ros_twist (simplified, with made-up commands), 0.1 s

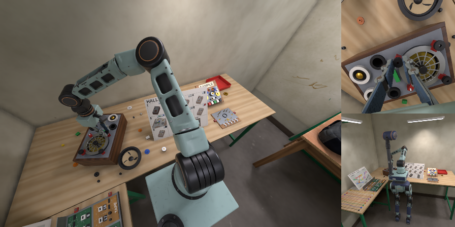R 440 319 963, 0 0 -100, -88 48 0, 23. Base. Head -24 52. Camera -12 104 1548, 56 -25 -79, -41 -91 0

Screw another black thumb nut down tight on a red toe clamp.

twist: {linear: {x: -0.002, y: -0.002, z: -0.020}, angular: {x: 0.00, y: 0.00, z: 0.00}}
gripper: {position: 0.013}
cmd_vel: {linear: {x: 0.000, y: 0.000}, angular: {z: 0.00}}
head: {pan: 0.00, tilt: 0.00}
